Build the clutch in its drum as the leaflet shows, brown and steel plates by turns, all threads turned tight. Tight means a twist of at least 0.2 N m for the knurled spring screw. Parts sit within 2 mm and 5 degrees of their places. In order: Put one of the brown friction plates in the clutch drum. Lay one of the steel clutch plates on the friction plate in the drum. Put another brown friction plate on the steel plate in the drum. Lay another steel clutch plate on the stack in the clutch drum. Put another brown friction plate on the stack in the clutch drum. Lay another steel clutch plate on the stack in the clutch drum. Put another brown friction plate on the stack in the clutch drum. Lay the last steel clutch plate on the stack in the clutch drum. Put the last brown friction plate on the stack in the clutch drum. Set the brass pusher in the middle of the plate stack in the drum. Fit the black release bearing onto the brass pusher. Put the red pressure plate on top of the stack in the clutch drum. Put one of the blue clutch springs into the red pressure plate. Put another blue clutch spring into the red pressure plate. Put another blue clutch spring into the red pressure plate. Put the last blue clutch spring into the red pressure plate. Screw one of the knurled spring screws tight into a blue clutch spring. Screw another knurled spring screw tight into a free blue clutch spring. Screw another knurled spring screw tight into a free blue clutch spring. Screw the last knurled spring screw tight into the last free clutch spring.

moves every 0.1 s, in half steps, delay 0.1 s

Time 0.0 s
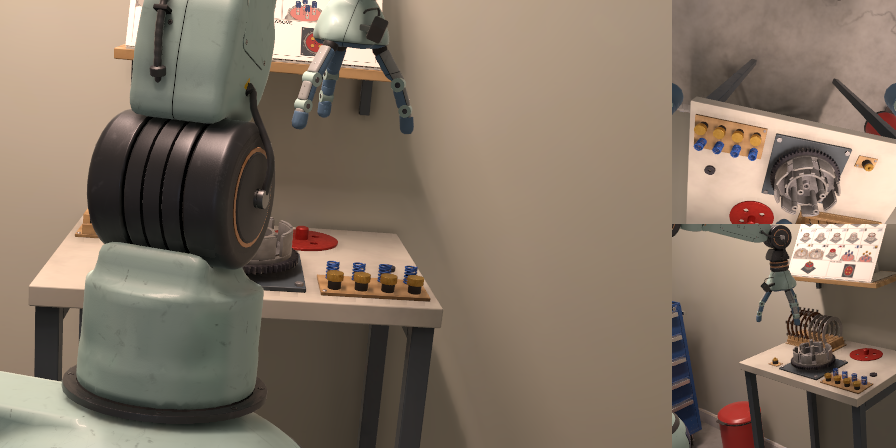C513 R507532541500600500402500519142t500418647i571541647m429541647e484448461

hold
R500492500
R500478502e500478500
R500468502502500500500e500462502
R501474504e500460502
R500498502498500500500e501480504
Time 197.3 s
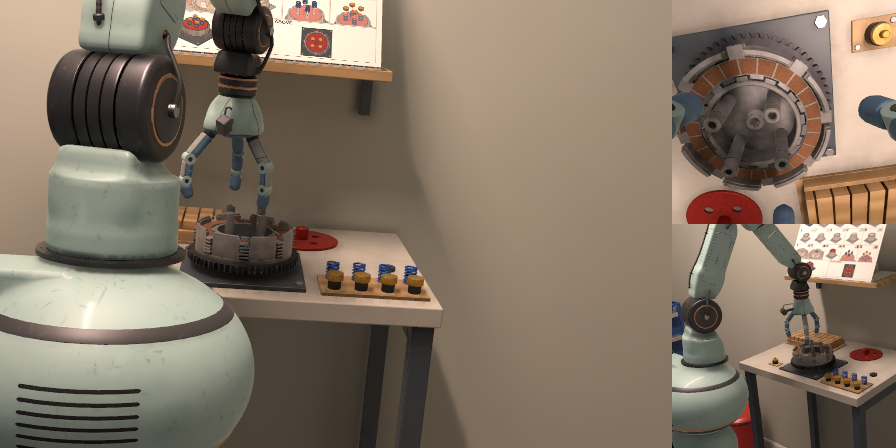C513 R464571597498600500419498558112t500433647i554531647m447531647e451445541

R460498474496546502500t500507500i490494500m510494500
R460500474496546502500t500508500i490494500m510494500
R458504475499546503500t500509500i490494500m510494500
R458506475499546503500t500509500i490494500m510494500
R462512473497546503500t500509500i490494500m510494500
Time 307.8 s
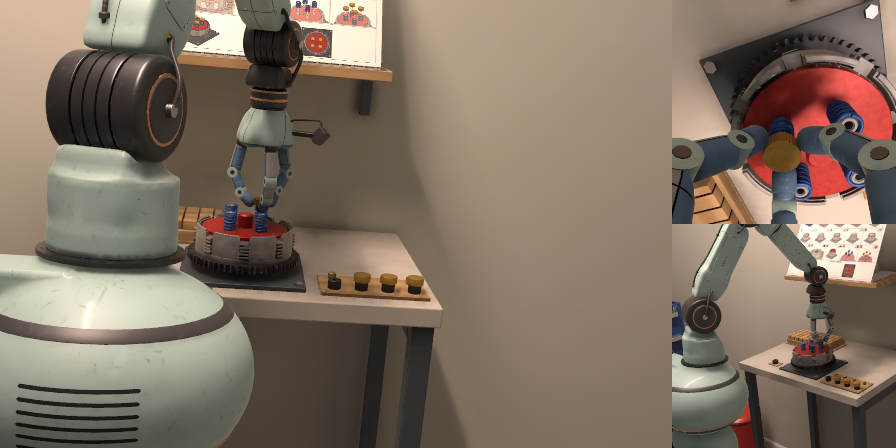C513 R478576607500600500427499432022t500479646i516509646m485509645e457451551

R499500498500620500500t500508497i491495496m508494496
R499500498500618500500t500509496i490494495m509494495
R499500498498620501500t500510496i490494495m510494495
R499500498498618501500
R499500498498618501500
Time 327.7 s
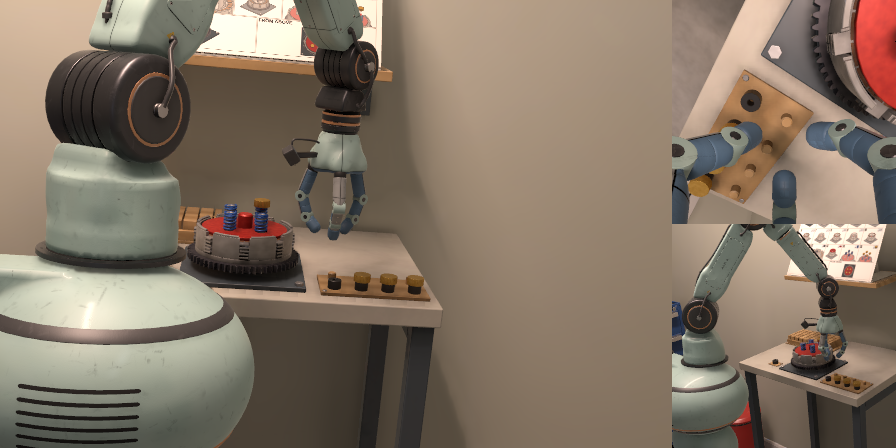C513 R508582591500600499476501597036t500474647i522513647m478513646e472454548

R551536473499414498500
R543530479499428498500
R528520485500450500500
R514510492500472500500
R505504498500488500500
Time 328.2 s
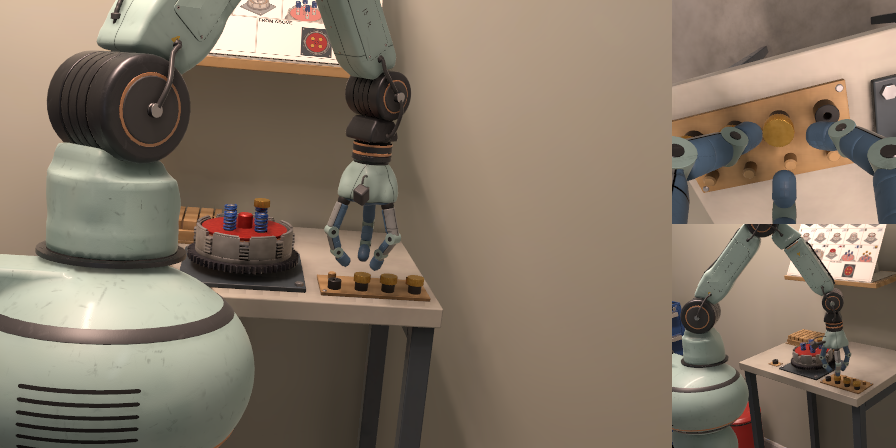C513 R520591585500600500420500560036t500474647i522513647m478513646e482459550

hold
R500500500
hold
R500506500
R497516499
R497524499
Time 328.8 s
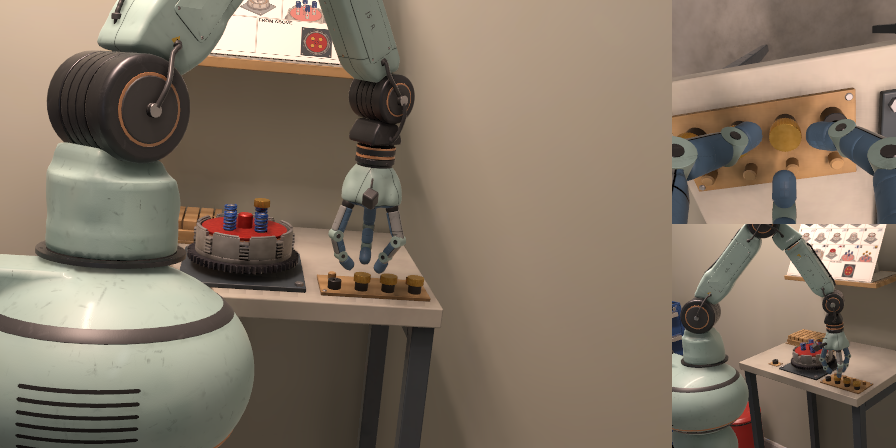C513 R521591585500600500417500555036t500474647i522513647m478513646e483460550

R498524501
R500520500
hold
hold
Rt500506500i496497500m503498501
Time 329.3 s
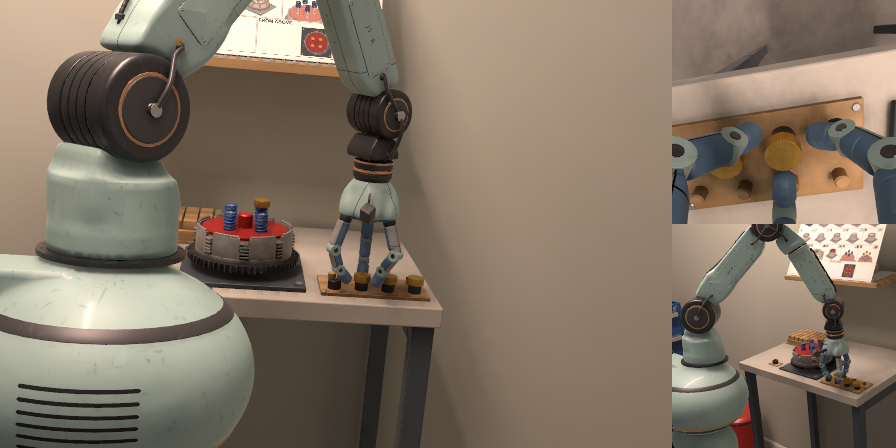C513 R520597585500600499417500555036t500474647i522513647m478513646e485462552

Rt500512500i490494500m509494501
Rt500506499i492495500m507495500
Rt500505498i494497498m505497498
Rt500507496i492495495m508496495
Rt500511494i488493492m512493492
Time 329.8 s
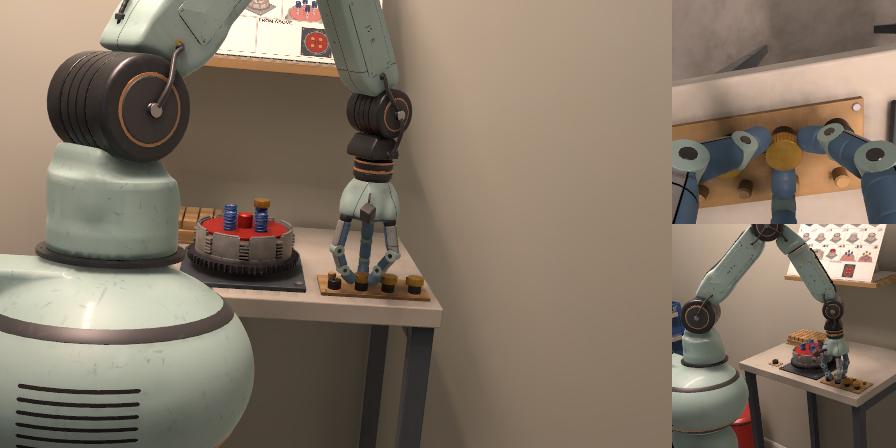C513 R520597584500600500417500555022t500481647i516509647m483510647e485462552

Rt500510495m512493493
hold
Ri489494494m511493494
hold
hold
R498494501
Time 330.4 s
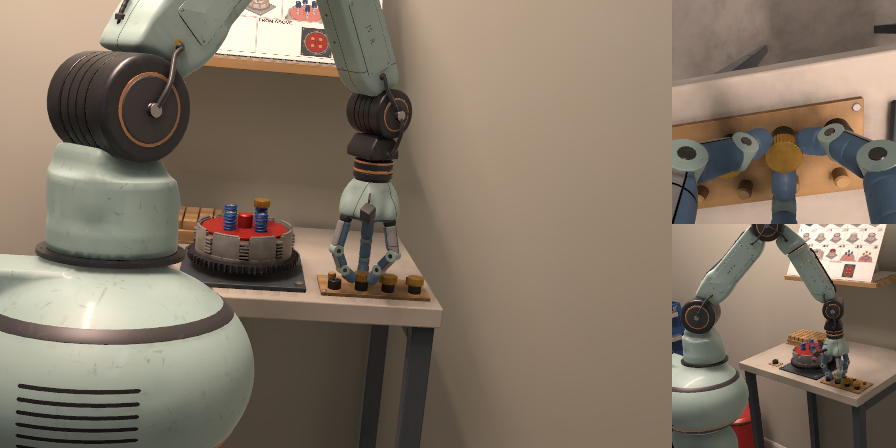C513 R520597584500600500417500555020t500482646i516509646m484509646e485462552

R496484502500498500500
R488468503500488500500
R472456506500474500500
R447444513500448500500
R420436518500422500500
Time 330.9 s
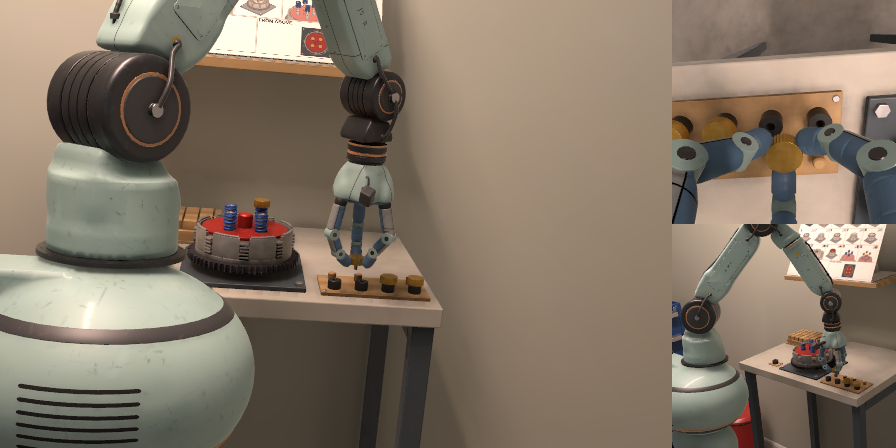C513 R516589585500600500410500543020t500482646i516509646m484509646e480458550

R406434520500408500500
R400434522500402500500
R401442524501400502500
R403454523499400503500
R417478519498412501500
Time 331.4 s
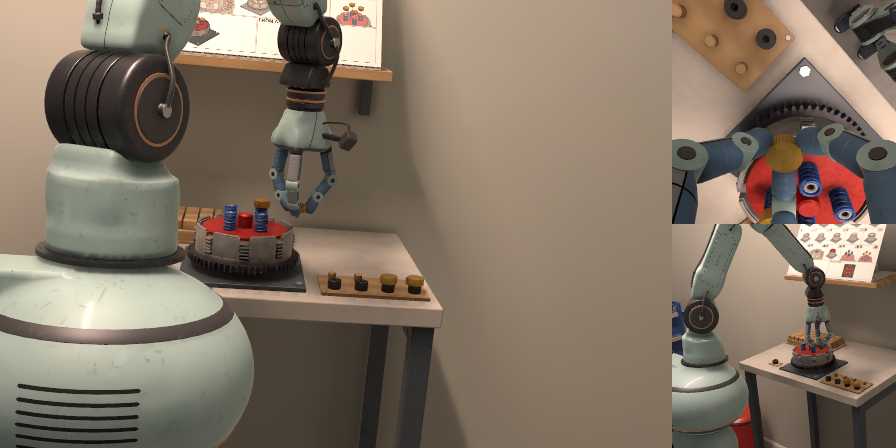C513 R491572591501600501410501457020t500482646i516509646m484509646e462447541

R437498517500430500500
R465508511501460502500
R486510504501484502500
hold
hold
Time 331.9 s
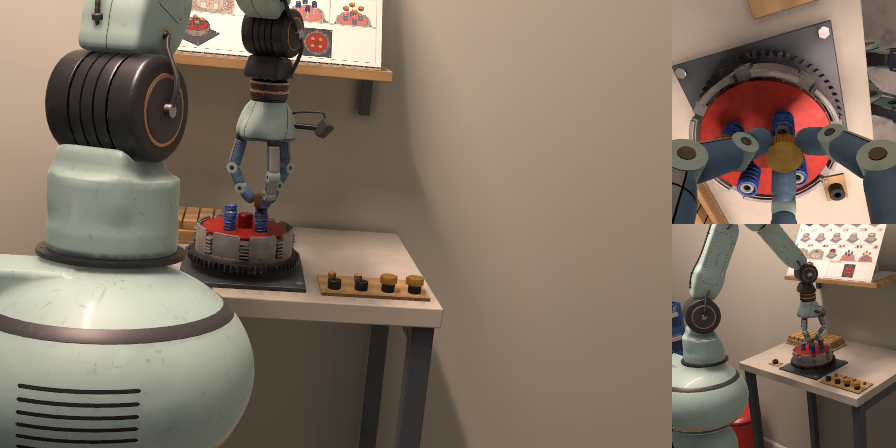C513 R479572594501600501437501422020t500482646i516509646m484509646e456446540

hold
R503506501498500501500i489493494m510493494
R505512502
R503512501
R501508502
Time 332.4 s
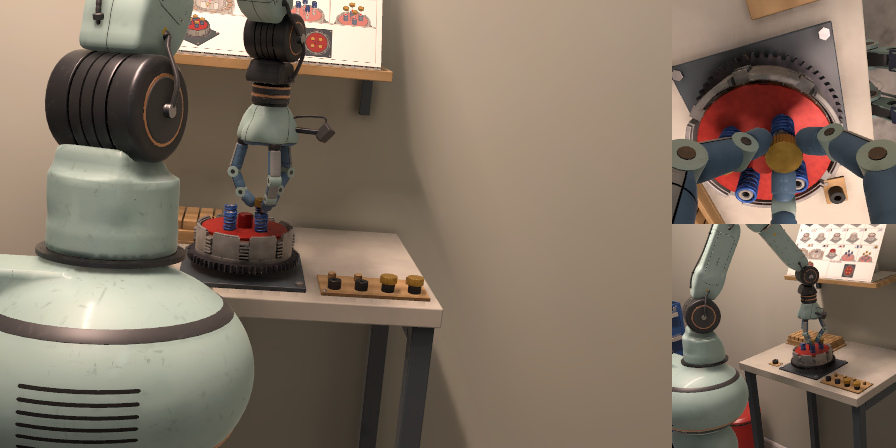C513 R480574594500600500437500422020t500482646i516509645m484509645e456446542

R500506500
R500506500
R500506500500508500500
R500504500500522500500
R500502500500560500500
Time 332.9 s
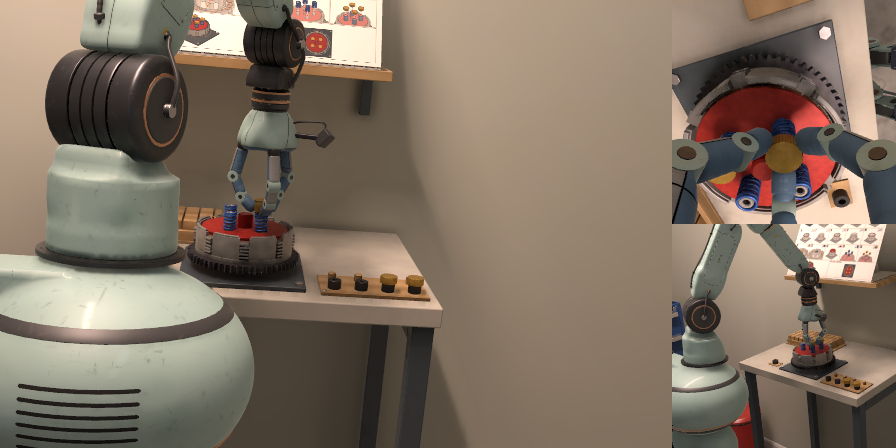C513 R480576594500600500433500425020t500482646i516509645m484509645e457447543

R500502500500596500500
R500502500498612501500
R502502499498616501500m509492495
R502502499500618500500
R502502499500618500500
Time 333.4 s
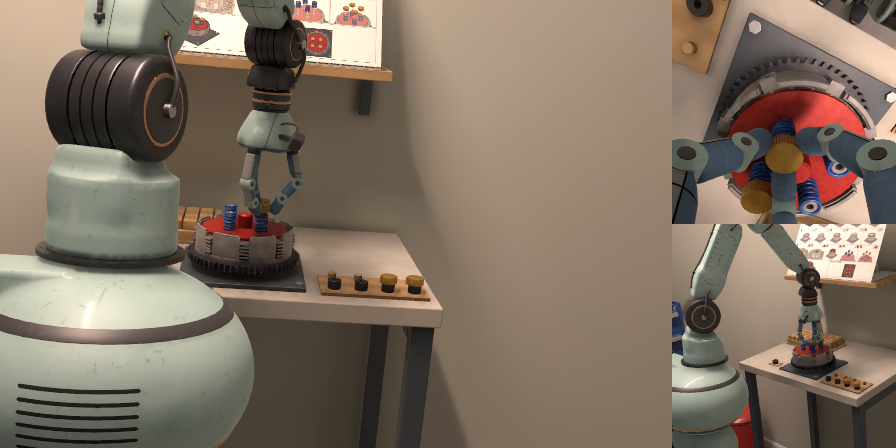C513 R480576594500600499400500509020t500483645i516509645m484509645e457447544

R502502499500616500500
R503502501500618500500
R502502499498620501500
R502502499498618501500
R502502499500618500500
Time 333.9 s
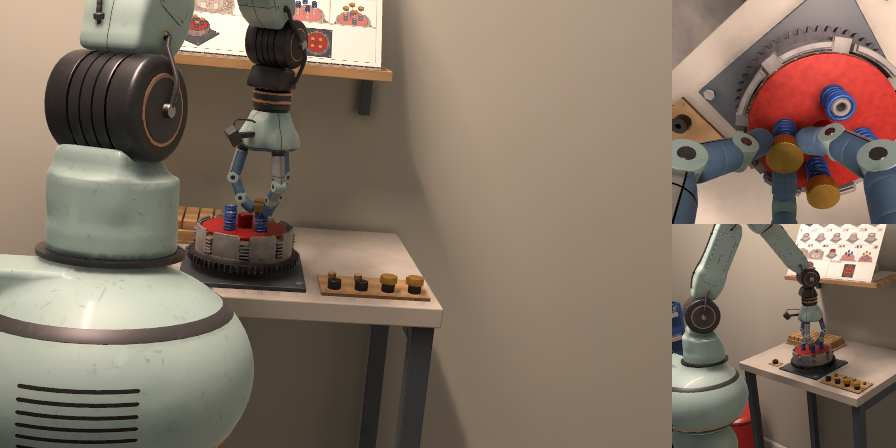C513 R480576594499600499452500588020t500483645i516509645m484509645e457447544

R502502499500616500500
R502502499500616500500
R502502499500618500500
R502502499498618501500
R502502499498618501500
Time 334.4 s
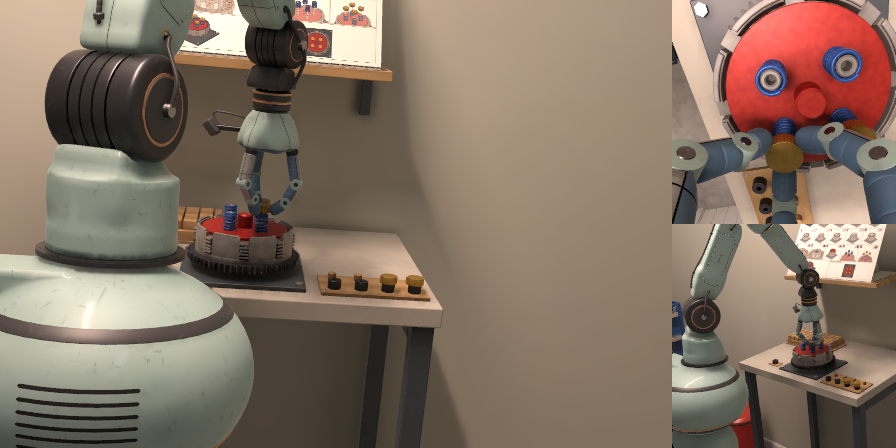C513 R480576594499600501565500576020t500482646i516508645m484509645e457447543

R502502499500618500500
R501502497499616498500i487495494m508491495
R501502497498618501500
R499502498500620500500
R501502497500620500500
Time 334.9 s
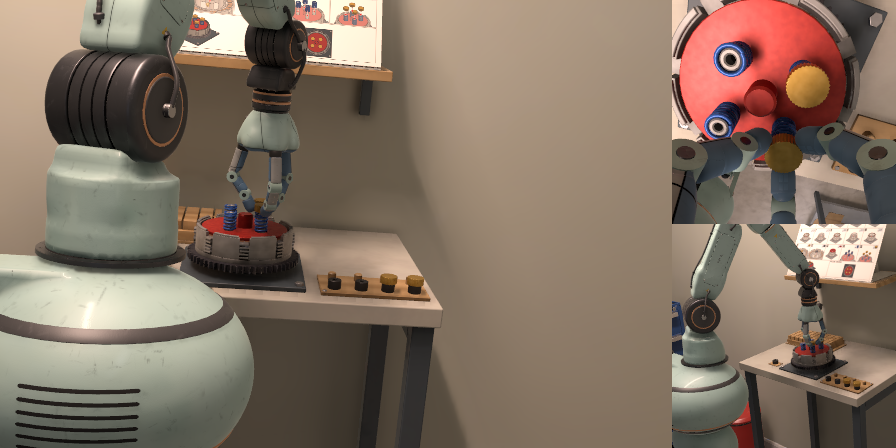C513 R480576594499600501599501487020t500482646i516508645m484509645e457447543

R499502498498616501500
R500502500498616501500
R500502500499620498500
R499502498499618498500
R500502500500610500500
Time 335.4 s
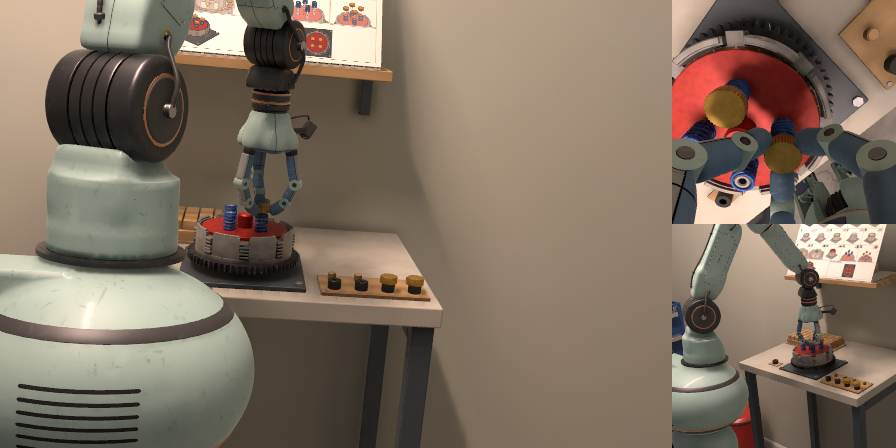C513 R480576594500600501533501406020t500482646i515508645m483508645e457447543

R500502500498568501500
Ri489494495
R500502500500504500500
hold
hold
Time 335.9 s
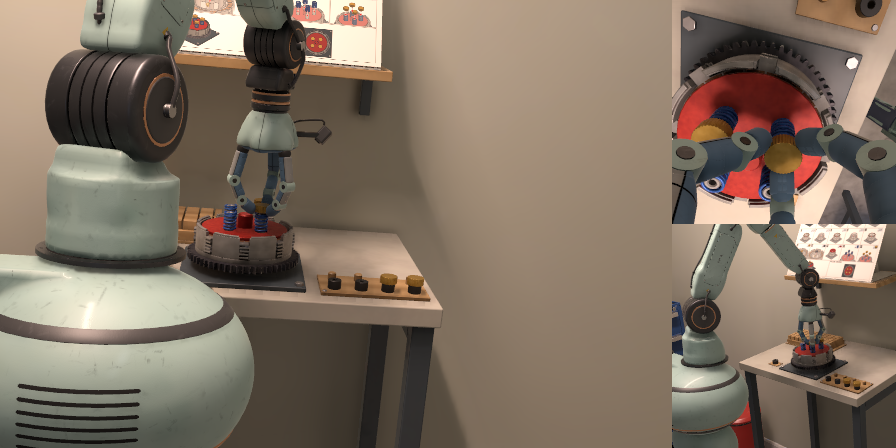C513 R480576594500600500480500402020t500482646i515509645m483508645e457447543

R500496500498492501500t500508497i492495496m507495497
R500490500498478501500t500503499i497498499m502498499
R500486500500438500500t500499500i501500500m499501500
R500482500500402500500t500497500i503501500m498502500
R500488500500384500500t500495499i504502499m497503499
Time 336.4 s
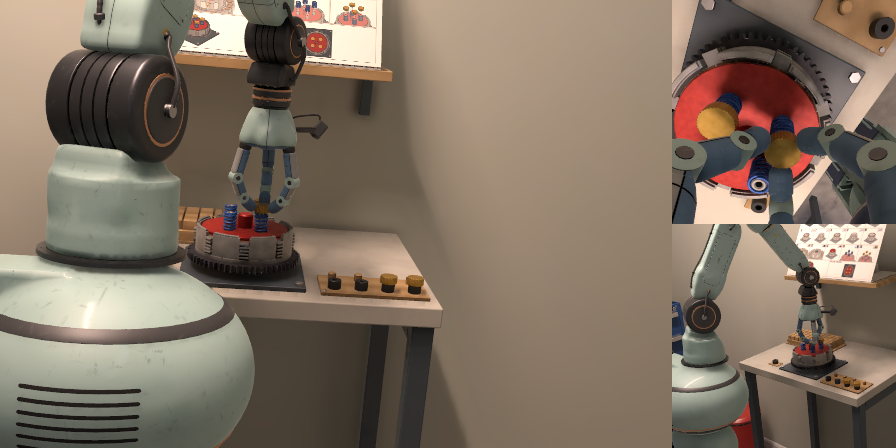C513 R480575594500600500502500400023t500481646i516509646m481508646e457447543

R500496500500382500500t500494500i506504500m496504500
R500500500501380502500i505503501
R500500500501382502500
R500500500500382500500i502501501m498502501
R500500500500382500500m499501501
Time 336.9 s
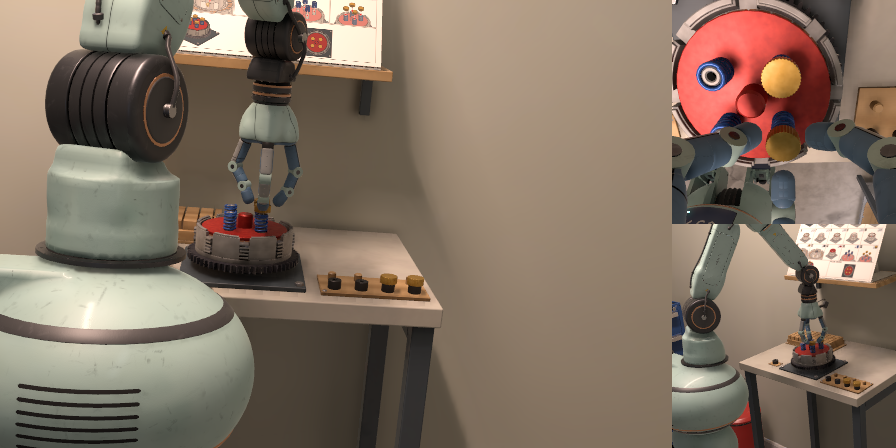C513 R480573594500600500594500466035t500474646i522513646m478512646e456446541

R500500500500380500500t500499500
R500500500500382500500
R500500500500382500500
R500500500500382500500
R500500500498380501500
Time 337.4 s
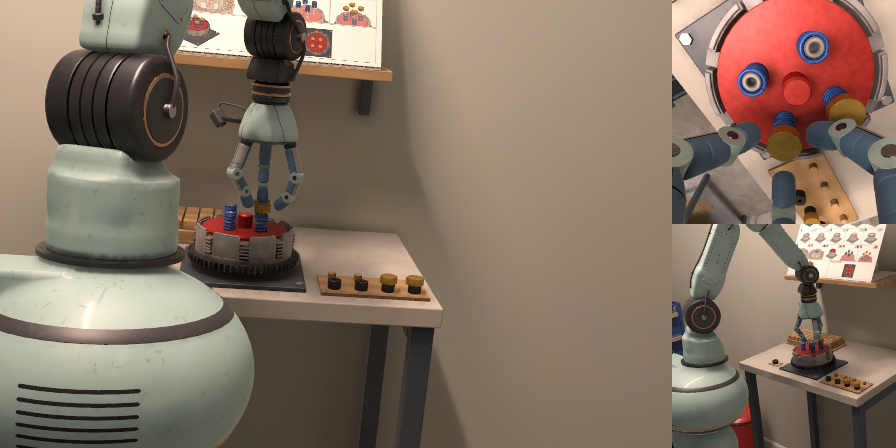C513 R480573594500600500572500570038t500473646i523513647m477513647e456446541

R500500500498382501500
R500500500500382500500
R500500500500382500500
R500500500500382500500
R500500500501382502500
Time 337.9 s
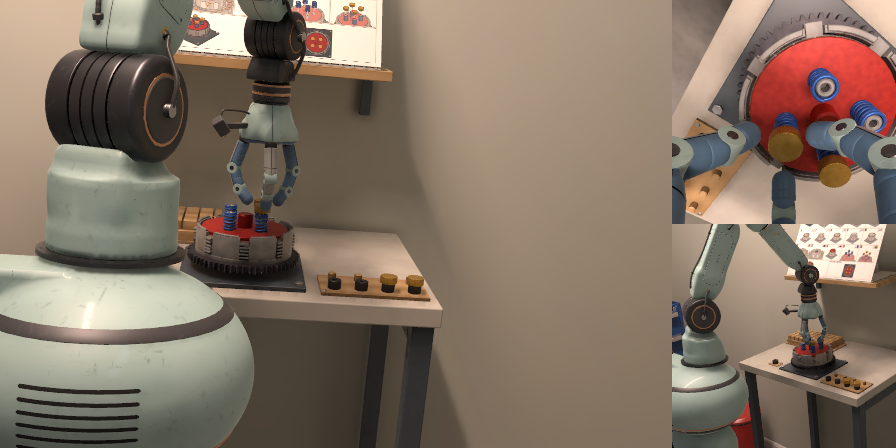C513 R480573594500600500470501595038t500473646i523513647m477513647e456446541

R500500500500380500500
R500500500500380500500i499500500m501500500
R500500500500382500500t500503499i495497498m505497498
R500500500500382500500t500502500i499499500m502499500
R500506500500380500500t500503499i496498498m505497498
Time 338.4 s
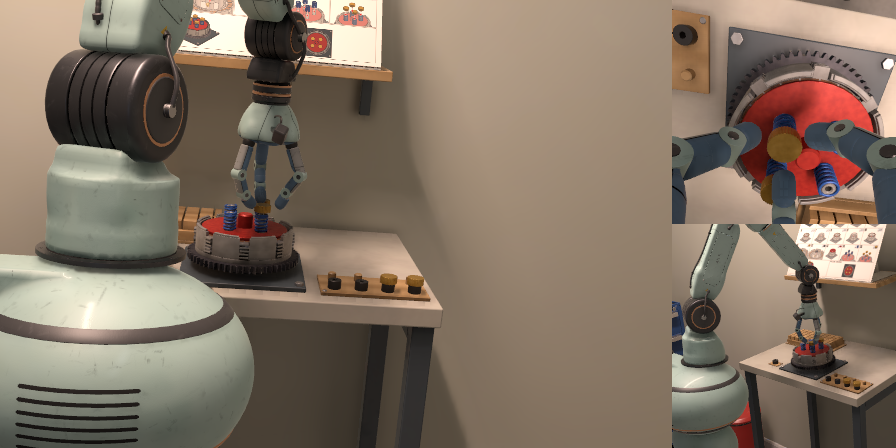C513 R480573594500600500403500526035t500473646i522512646m478513646e456446541

R500510500500380500500t500498501i501501501m499501501
R500514500500380500500t500500501
R500514500500388500500t500504501i497498501m503498501
R500510500500430500500t500512500i492495500m508495500
Rt500503499i496498499m504498499
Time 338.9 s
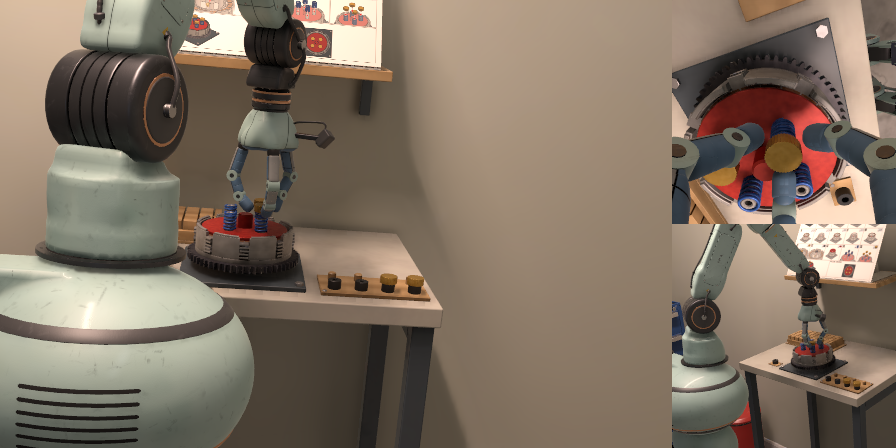C513 R480576594500600500433500426032t500476647i520512647m480512647e457447543

Rt500505497i492496496m508495496
R500500500500504500500t500507496i489494494m512493494
R500500500500512500500t500506497i492495496m509495495
R500498500500526500500t500505498i493496497
R500498500500564500500m508495496
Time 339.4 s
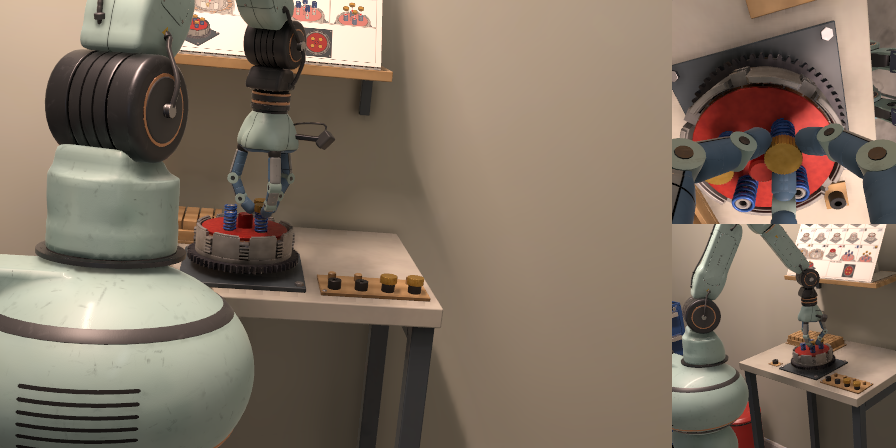C513 R480576594500600500436500423021t500481645i516508646m484509646e457447544

R500498500500598500500
R502498499500616500500i491496496m508494496
R502500499500618500500t500506497i490496495m510493495
R500500500499618498500t500507497i488495494m511492494
R500498500499618498500i488494494m512492494
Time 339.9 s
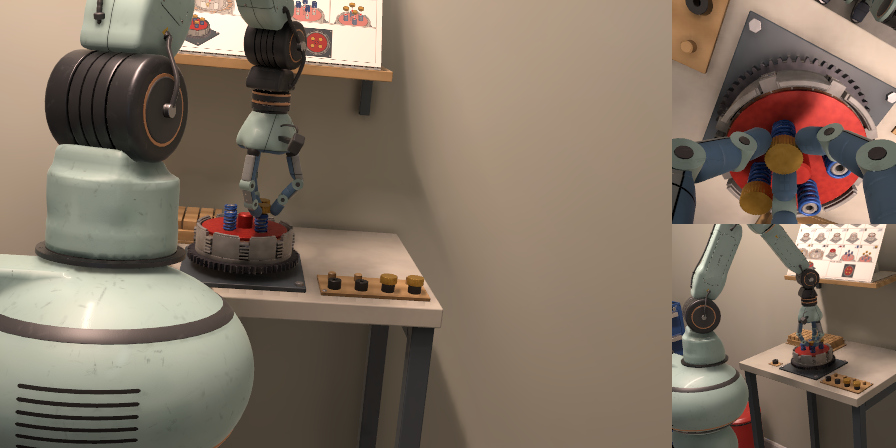C513 R480576594500600500400500507021t500482645i516509646m484510646e457447544

R502498499500618500500t500507497
R502498499500618500500
R502500499500620500500
R502500499500618500500m511491493
R502498499500620500500
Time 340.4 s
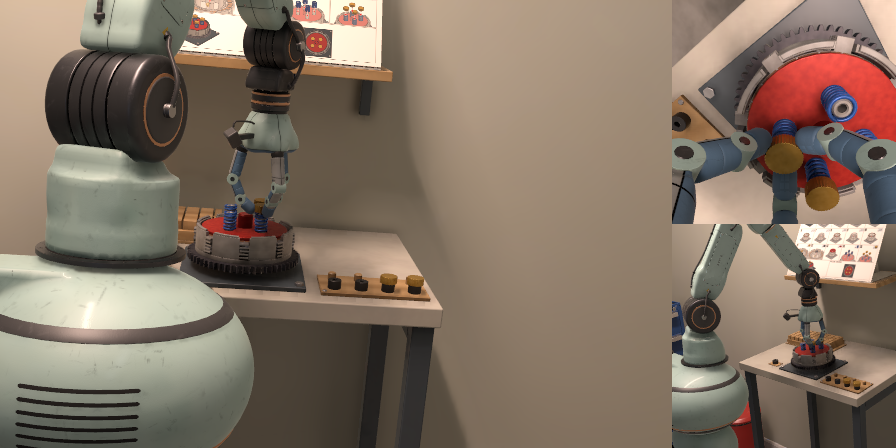C513 R480576594500600500462500592020t500482645i516508646m485510646e457447544

R502498499500618500500
R501498497500620500500
R501500497500618500500i487496494m510491494
R499500498500620500500
R499498498500618500500
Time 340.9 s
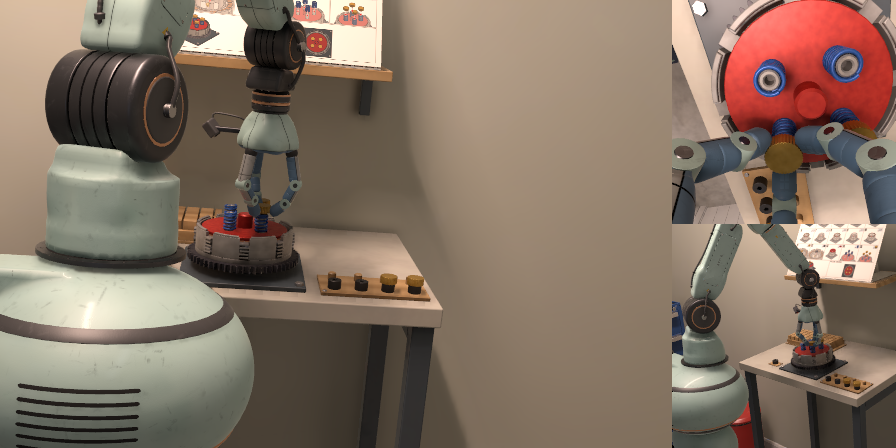C513 R480576594500600500566500576020t500481645i516508646m485509646e457447544

R501498497500618500500
R501500497500618500500
R499500498500620500500
R499498498500618500500
R500498500500620500500
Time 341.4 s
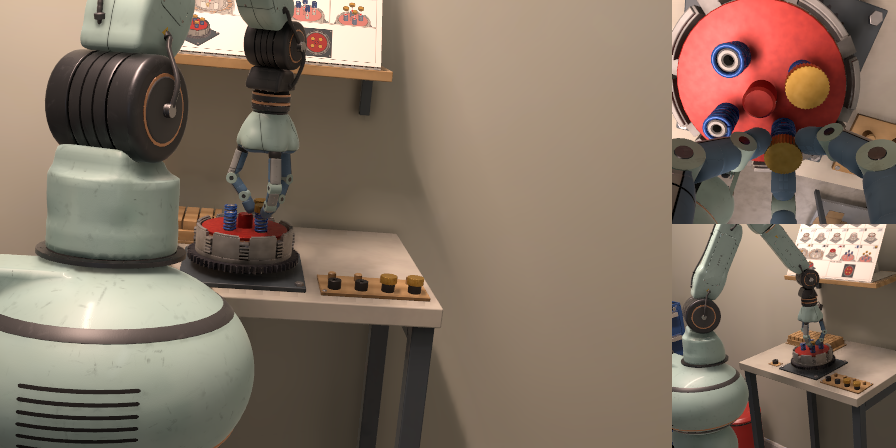C513 R480576594500600500597500475020t500481645i516508646m484509646e457447544

R500500500500618500500
R500500500500618500500
R500498500498616501500
R500498500498620501500
R500500500499610498500
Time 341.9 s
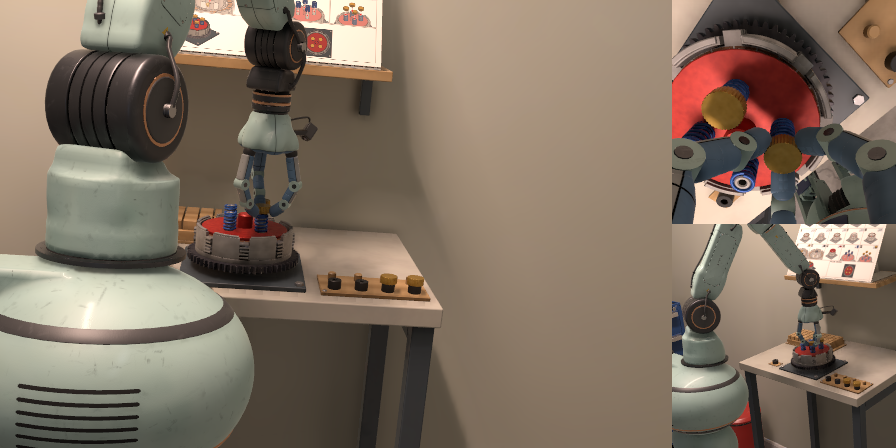C513 R480576594499600500521500402020t500481645i515508645m484508646e457448544

R500500500499570498500
R500498500500526500500
Rt500506498i490496496m510493495
Rt500504499i492497497m508494496
hold
R500500500t500505498
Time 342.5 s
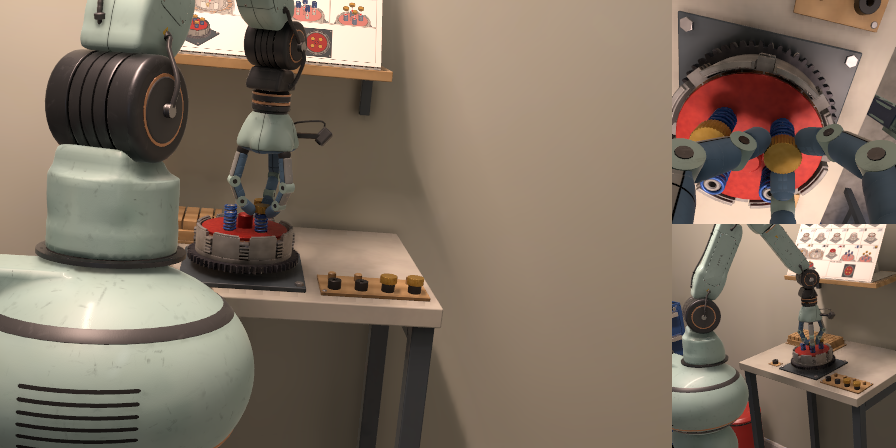C513 R480576594500600500479500402021t500481646i515509646m484508646e457447544

R500498500500496500500t500502499i496498498m504497498
R500492500500488500500t500500499i499500500m501500500
R500486500500460500500t500498500i502501500m498501500
R500484500500420500500t500496500i504502500m497502500
R500488500500392500500t500494500i507503499m494504499
